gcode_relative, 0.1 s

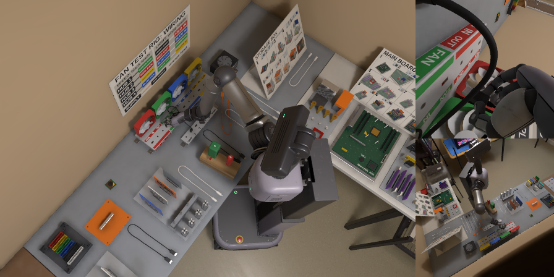R 464 -394 883, 64 -54 -55, 67 74 4, 3, tips 16 31 90, 15 55 92, 6 38 53, -8 36 47. Base. Camera 375 323 2443, -6 -36 -93, -100 5 5

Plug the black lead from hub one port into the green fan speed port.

G91 G1 X0.2 Y0.0 Z-1.4 A0.0 B0.0 C0.0 S0.0
